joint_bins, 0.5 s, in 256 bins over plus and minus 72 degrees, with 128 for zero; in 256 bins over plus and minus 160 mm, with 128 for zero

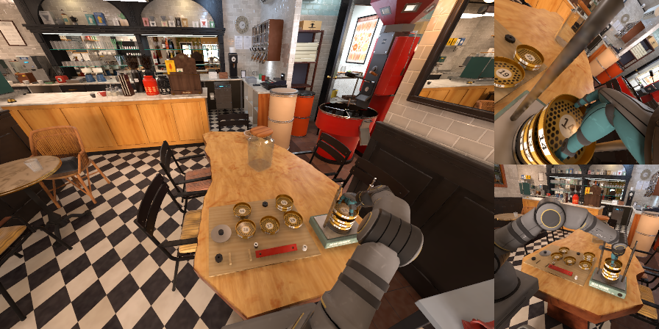R joints 60 47 9 70 33 40 -68, 466 -415 177, 2 0 -100, 99 -15 2, 52, tips 7 -7 104, 17 79 107, 5 37 62. Torso joints 557. Base. Camera 27 140 788, 81 -16 -56, -20 -98 0

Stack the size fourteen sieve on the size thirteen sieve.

129 130 129 129 129 125 126 255 128 128 128 128 128 128 128 128 128 128 128 128 128
